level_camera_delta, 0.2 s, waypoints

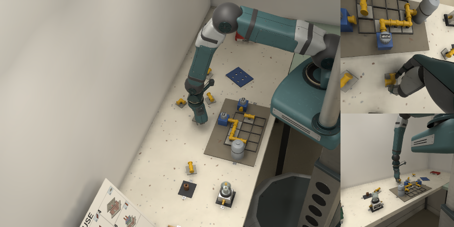R -19 1485 1206, -21 80 57, 27 60 -75, 11, tips 15 28 124, 15 66 125, 6 44 74. Base. Camera 2315, -7 77 64, 100 9 0

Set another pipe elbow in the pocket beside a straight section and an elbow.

R500499500500498500489t500508500i500492500m500500500 B500500501
